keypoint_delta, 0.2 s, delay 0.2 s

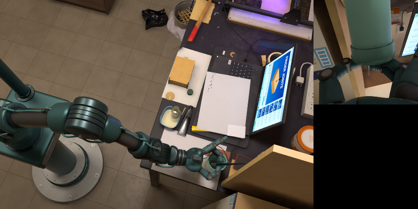R 246 1158 226, 98 16 -15, 17 -13 98, 15, tips 0 -17 128, 35 100 131, 12 15 131, -12 16 131, -35 100 131. Camera 1296, 0 92 38, 100 0 0

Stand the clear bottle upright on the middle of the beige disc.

R449478509494511475503507520t500487501i500502499m500512500r500512500l500502499
